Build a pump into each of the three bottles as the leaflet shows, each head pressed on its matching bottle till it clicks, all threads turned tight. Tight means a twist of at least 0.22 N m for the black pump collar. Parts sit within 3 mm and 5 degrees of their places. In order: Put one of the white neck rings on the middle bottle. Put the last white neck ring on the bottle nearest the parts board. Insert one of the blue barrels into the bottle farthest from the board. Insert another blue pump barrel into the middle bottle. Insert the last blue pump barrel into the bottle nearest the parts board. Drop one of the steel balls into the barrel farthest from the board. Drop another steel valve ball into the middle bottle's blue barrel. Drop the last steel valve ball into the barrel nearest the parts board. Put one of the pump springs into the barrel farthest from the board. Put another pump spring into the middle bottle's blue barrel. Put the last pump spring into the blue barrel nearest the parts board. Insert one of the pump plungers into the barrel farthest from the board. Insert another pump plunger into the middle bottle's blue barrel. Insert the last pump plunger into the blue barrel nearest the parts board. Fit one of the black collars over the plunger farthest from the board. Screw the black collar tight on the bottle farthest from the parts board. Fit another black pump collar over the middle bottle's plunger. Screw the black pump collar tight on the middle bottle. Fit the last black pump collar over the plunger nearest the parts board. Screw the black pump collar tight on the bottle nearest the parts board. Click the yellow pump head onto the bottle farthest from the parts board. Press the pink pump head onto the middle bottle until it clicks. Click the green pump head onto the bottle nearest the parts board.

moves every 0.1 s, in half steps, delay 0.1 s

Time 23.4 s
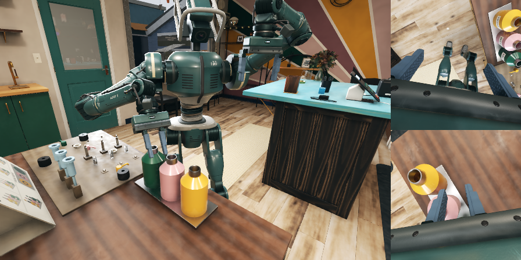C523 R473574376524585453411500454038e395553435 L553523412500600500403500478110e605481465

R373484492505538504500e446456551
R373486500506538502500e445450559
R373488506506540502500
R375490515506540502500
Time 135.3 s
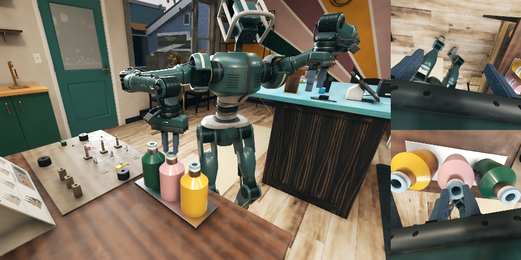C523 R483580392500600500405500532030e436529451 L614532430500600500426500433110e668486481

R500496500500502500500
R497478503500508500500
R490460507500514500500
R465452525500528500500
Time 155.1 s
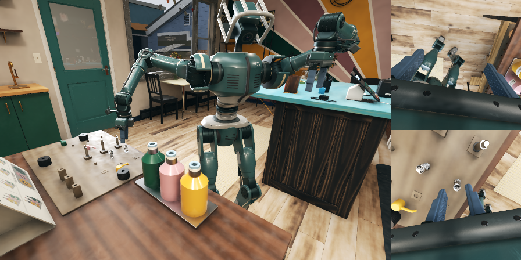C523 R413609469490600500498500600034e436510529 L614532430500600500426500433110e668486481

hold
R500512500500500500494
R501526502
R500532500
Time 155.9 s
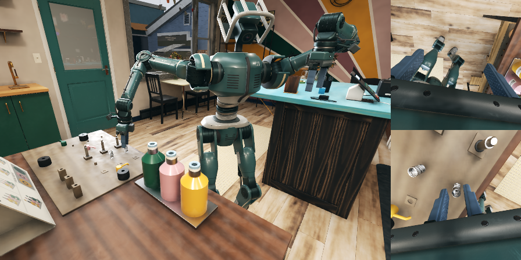C523 R413617470490600500498500600028e434513526 L614532430500600500426500433110e668486481

R500504500
hold
hold
R500500500500500500472
hold
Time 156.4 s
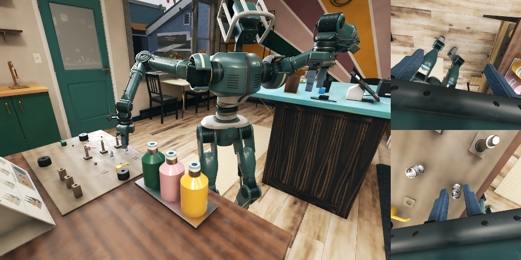C523 R413618470490600500498500600028e434513526 L614532430500600500426500433110e668486481

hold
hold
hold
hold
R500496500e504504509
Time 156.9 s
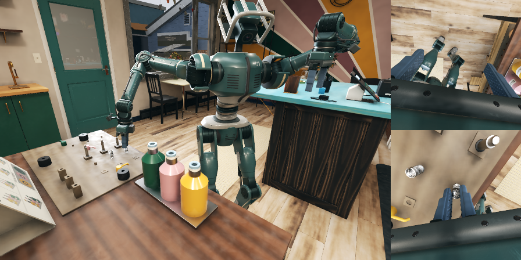C523 R413618470490600500498500600015e434513526 L614532430500600500426500433110e668486481

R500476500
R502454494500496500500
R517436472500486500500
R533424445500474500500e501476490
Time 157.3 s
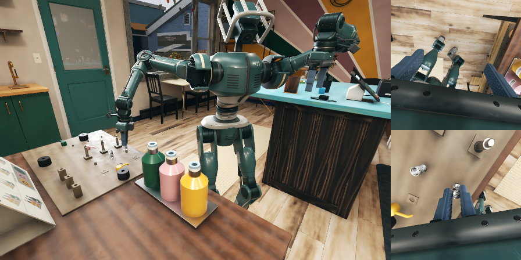C523 R413613469490600499497500600016e435512528 L614532430500600500426500433110e668486481

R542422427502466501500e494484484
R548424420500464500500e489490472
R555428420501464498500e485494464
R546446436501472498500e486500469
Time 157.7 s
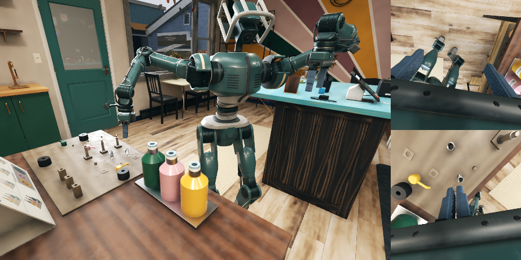C523 R421596455490599497474500597000e435507525 L614532430500600500426500433110e668486481

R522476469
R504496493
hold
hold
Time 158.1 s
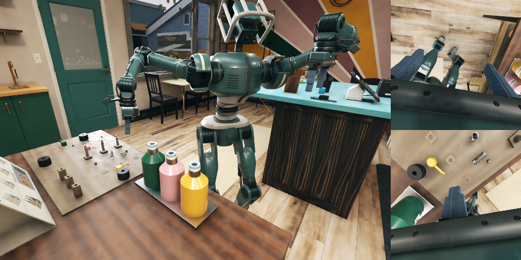C523 R427589447491600497463500593000e433507520 L614532430500600500426500433110e668486481

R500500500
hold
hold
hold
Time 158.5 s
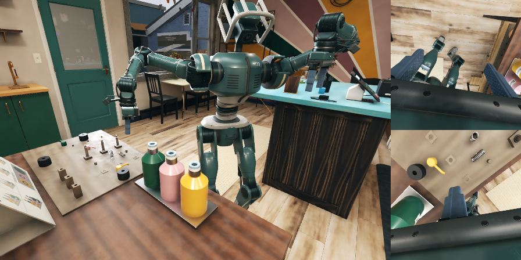C523 R427589447491600496463500593000e433507521 L614532430500600500426500433110e668486481

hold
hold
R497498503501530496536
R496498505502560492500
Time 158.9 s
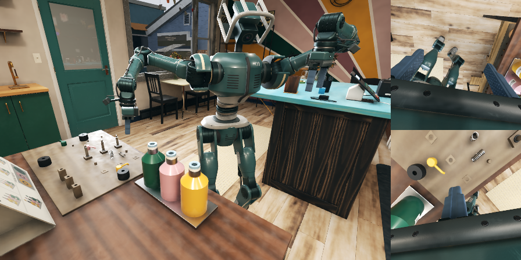C523 R427589447491600496463500593000e433507521 L614532430500600500426500433110e668486481

R496504507501570490500
R494512507498570491500e498508499
R494514507498570491500e498508499
R494516505496570491500e499508502
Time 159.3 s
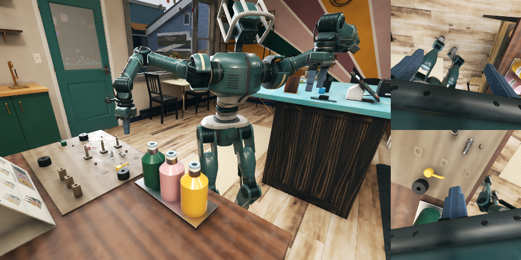C523 R426590449496600500510500599000e432508520 L614532430500600500426500433110e668486481

R495516503496570491500e500508506
R495516503494572492500
R495516503493572494500
R494516505492570493500
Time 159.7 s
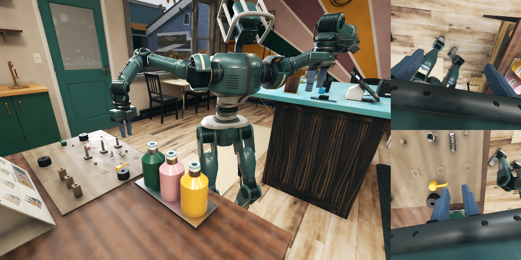C523 R425593449503600498559500580027e432509521 L614532430500600500426500433110e668486481

R493516502492570493500
R493516502491570495500e506506516
R493516502491572495500e506506516
R491514502490570497500e506502514
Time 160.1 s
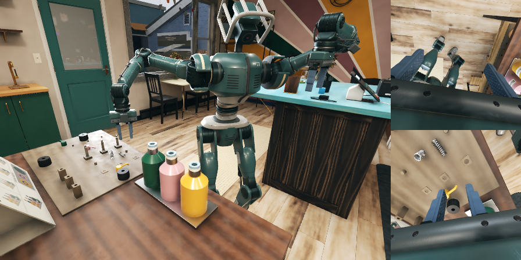C523 R424597450504599490592500539036e433510523 L614532430500600500426500433110e668486481

R491516502490570499500e505498510
R491516504489570501500e505500510
R491516504489572501500e505502512
R491516504489572501500e502504507
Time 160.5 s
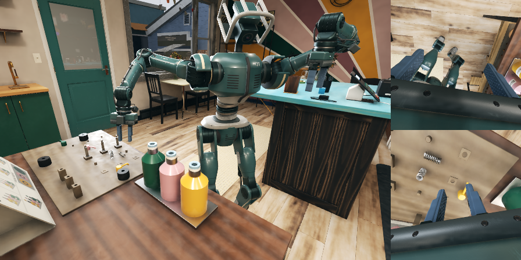C523 R422601450497598482599501487036e435510526 L614532430500600500426500433110e668486481

R491516504491570504500e499508502
R490516505493570504500e498514501
R490516505492572506500e496522499
R490516507492572506500e495526496
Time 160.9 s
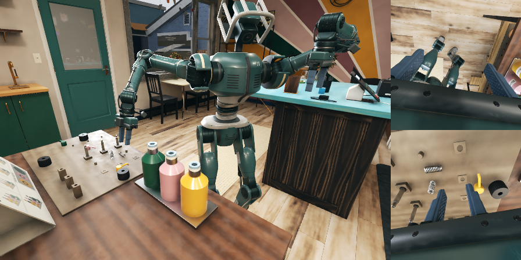C523 R420604451485597481579500439036e435512527 L614532430500600500426500433110e668486481

R490516507494572507500e492530493
R489518509496572507500e489538486
R491518510497572510500
R493516510497572510500
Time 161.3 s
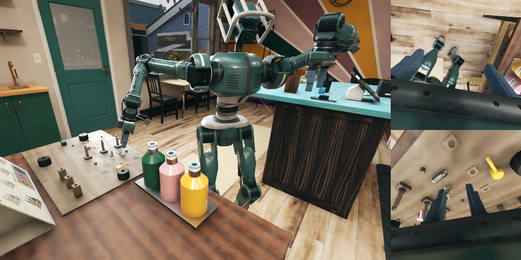C523 R417608453471595489537500407036e433518525 L614532430500600500426500433110e668486481

R493516510499572510500
R493516510500572508500e484530464
R495518511502570509500e487530461
R496518513504570509500e487530459
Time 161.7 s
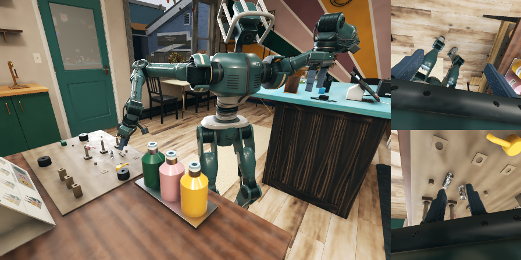C523 R416611455462592506484500401036e430525518 L614532430500600500426500433110e668487481

R499516512504572507500
R499514510504566507500
R500508506503540505500
R499504502501514502500
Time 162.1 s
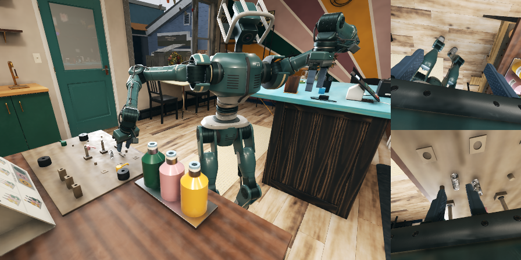C523 R415614457465589528437500422036e427530509 L614532430500600500426500433110e668486481

R499500502500502500500
hold
R500502500500500500492
R496516501500498500500
